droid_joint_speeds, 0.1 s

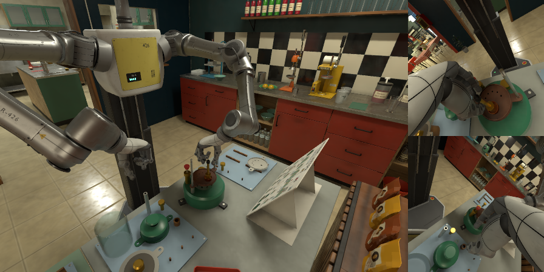R joints 82 78 -114 101 -35 47 76, 493 -285 304, 0 0 -100, -24 97 0, 21, tips 14 25 134, 16 77 136, 7 47 80, -11 43 71. L joints 87 23 -121 63 -25 66 47, 546 4 210, 0 -2 -100, 92 39 -1, 26, tips 15 -30 134, 25 -72 135, 7 -72 135, -11 -43 71. Torso joints 906. Base. Camera 980 -506 700, -59 65 -48, 74 67 0

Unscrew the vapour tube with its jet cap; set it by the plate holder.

[0.00, 0.00, 0.00, 0.00, 0.00, 0.00, 0.00, 0.80, 0.000, 0.000, 0.000, 0.000, 0.000, 0.000, 0.000, 0.000, 0.000, 0.000, 0.000, 0.000, 0.11, -0.54, -0.12, -0.56, -0.56, 0.89, -1.34, 0.75, 0.000, 0.000, 0.000, 0.000, 0.000, 0.000, 0.000, 0.000, 0.000, 0.000, 0.000, 0.000, 0.000, 0.000, 0.000, 0.00]
